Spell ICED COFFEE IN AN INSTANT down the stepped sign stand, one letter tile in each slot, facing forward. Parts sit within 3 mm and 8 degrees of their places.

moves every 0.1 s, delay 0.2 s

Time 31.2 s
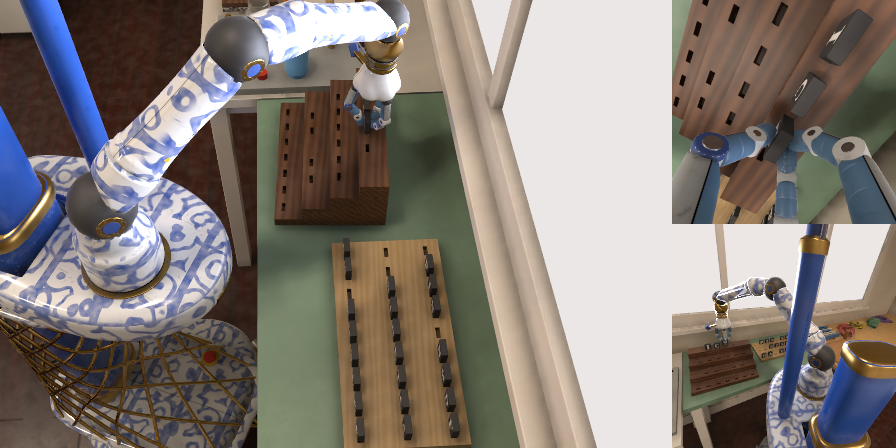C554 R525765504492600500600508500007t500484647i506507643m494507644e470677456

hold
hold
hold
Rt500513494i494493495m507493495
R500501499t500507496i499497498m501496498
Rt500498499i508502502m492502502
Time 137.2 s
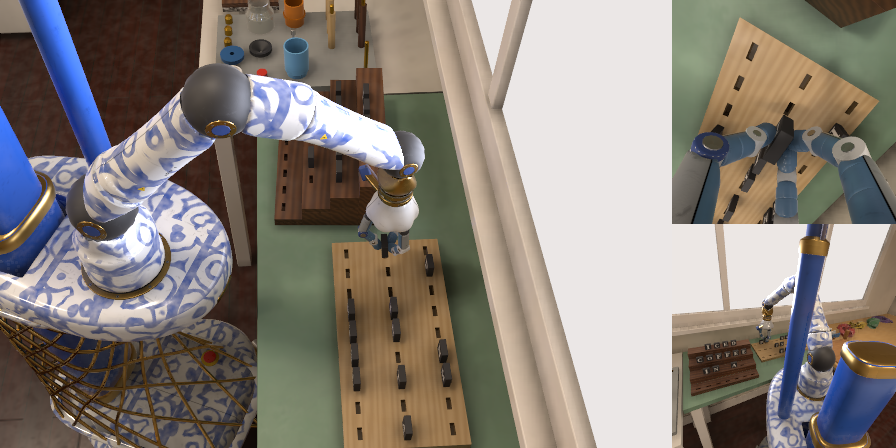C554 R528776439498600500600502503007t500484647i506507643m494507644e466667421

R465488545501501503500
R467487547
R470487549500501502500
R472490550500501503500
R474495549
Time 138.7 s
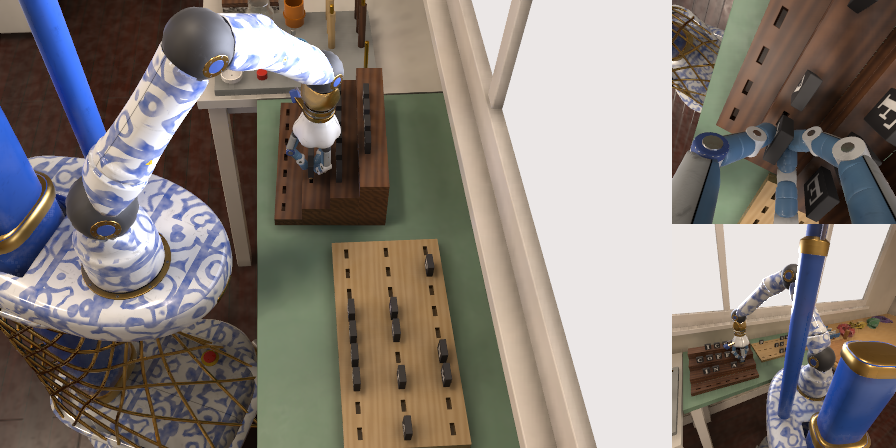C554 R495779487492600500600508501007t500484647i506507643m494507644e459663443

hold
R500502499502500501500
R500504499503500501500
R500505499
R499505500
R499506500
R500506500
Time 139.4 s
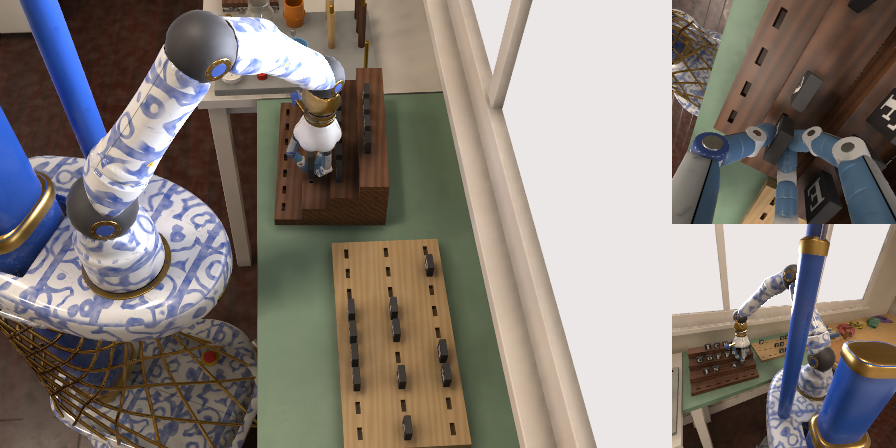C554 R495781487492600503600508501007t500484647i506507643m494507644e460664442

R500506500
R500506500
R500506499
hold
hold
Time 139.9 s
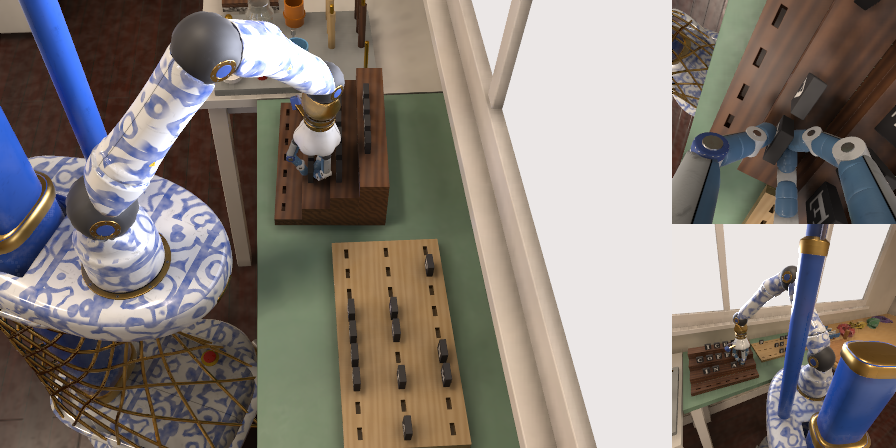C554 R495784487491600503600509501007t500484647i506507643m494507644e461665443

hold
R500500500t500512494i493493495m507493494
R500501500t500505497i501497499m500497498
Rt500497499i510502502m490502501
Rt500493500i514505503m487504503
Rt500493500i514505503m485505503
R500499500i510504502
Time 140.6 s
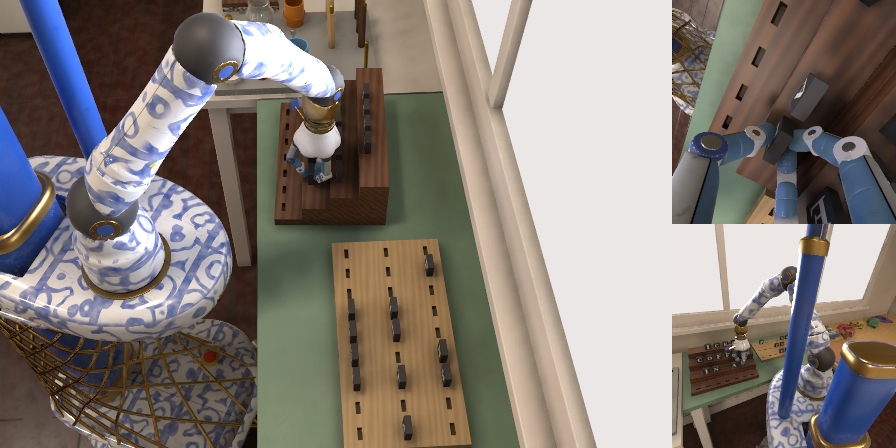C554 R495785487492600503600508501010t500483646i508507643m493507644e462666443

R500492500t500498500i503501501m496502501
R500484499t500501500m500501500
R502473497t500501500m501500500
R504467492i499500500
R509468483m501499500
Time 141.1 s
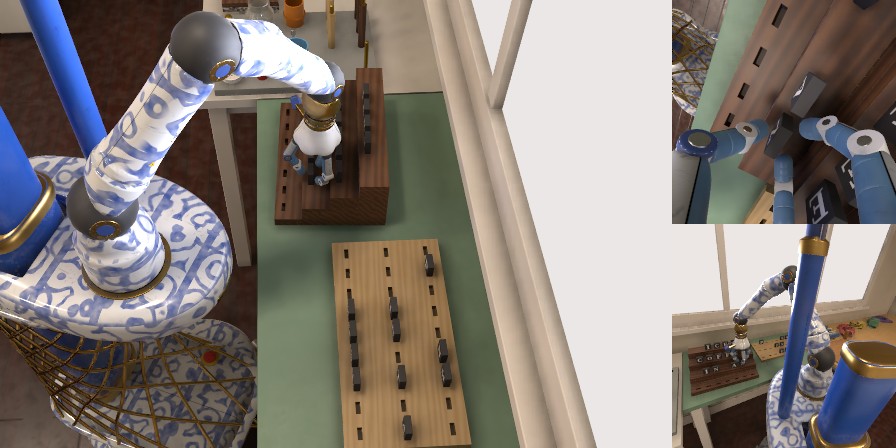C554 R495782487492600503600508501033t500476646i521512647m479512647e460664442

R514474473500500499500
R520483464
R524491456500499499500
R527499451499499499500
R527504449499499498500
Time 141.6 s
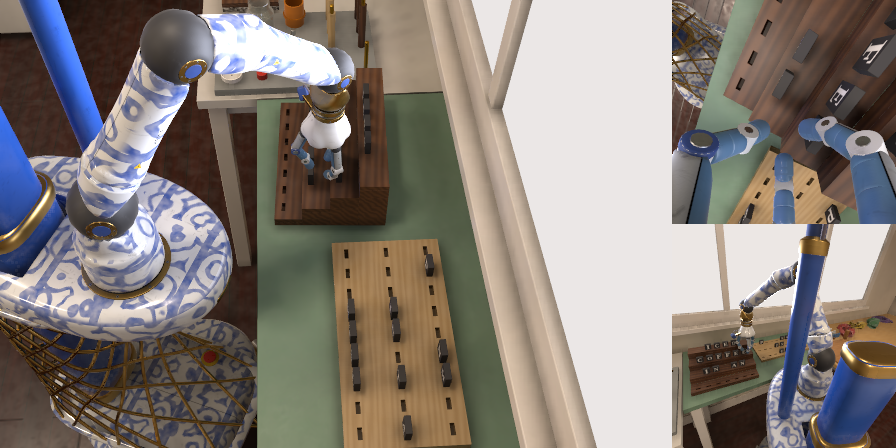C554 R501768476493600503600507501031t500477646i520512647m480512647e453658435

R527508449499499498500
R528509449499499498500
R528509449498499498500e513508479
R527510448498499497500
R527510449
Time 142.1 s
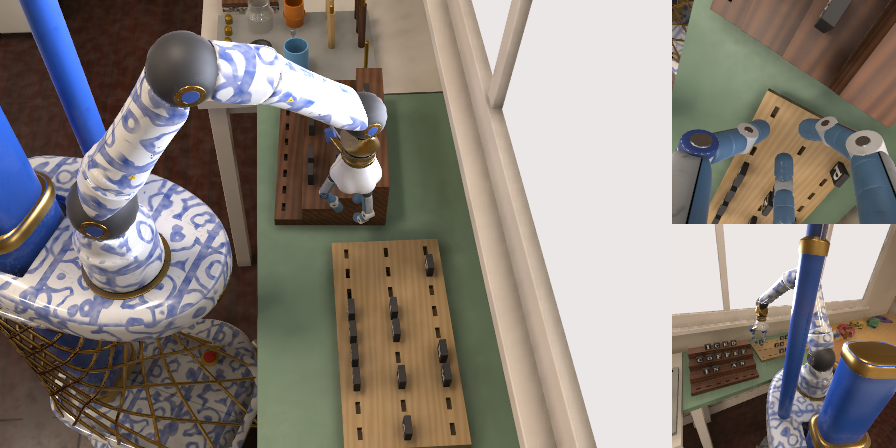C554 R515770450495600502600505503031t500477646i520512647m480511647e457660425

R527510450499499498500
R526512450499499498500
R524515454
R518520465499500498500
R512524478
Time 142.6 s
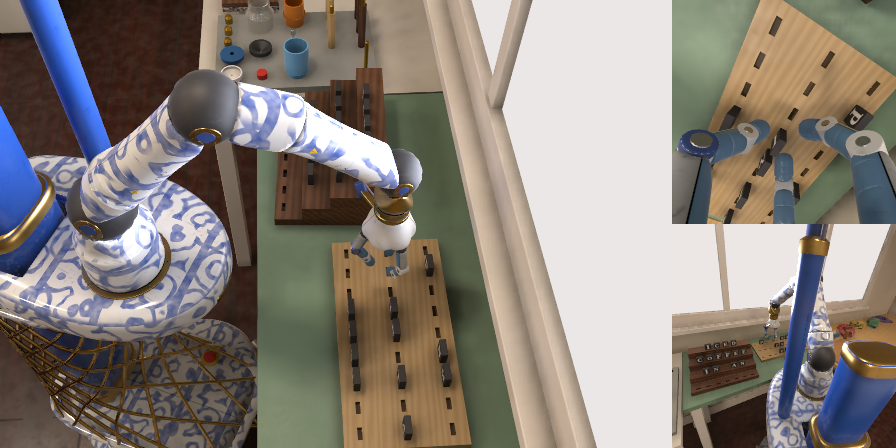C554 R529775424498600501600502505031t500477646i520512647m480511647e465667414

R505520490
R501514497
R500507500
hold
hold
